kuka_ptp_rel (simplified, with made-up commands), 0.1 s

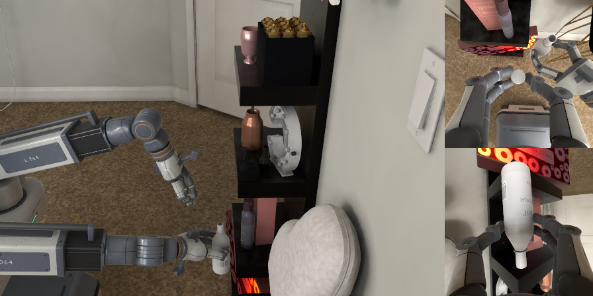R joints -5 83 62 55 -39 -156, 690 17 115, 67 58 -46, -66 75 0, 41, tips 0 -30 145, 12 28 147, -12 28 147. L joints -10 108 75 -4 -85 99, 610 90 222, 39 1 -92, 0 -100 -1, 16, tips 0 17 145, 12 -16 146, -12 -15 147. Torso joints 186. Camera 677 -922 967, 2 86 -50, 100 -2 0

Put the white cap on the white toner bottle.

R: PTP_REL {A1 -0.75, A2 0.20, A3 -11.7, A4 -0.89, A5 -0.48, A6 0.44}
R: GRIP(26.0)
L: PTP_REL {A1 -0.80, A2 -0.33, A3 0.3, A4 -0.31, A5 0.27, A6 0.80}
L: GRIP(0.8)
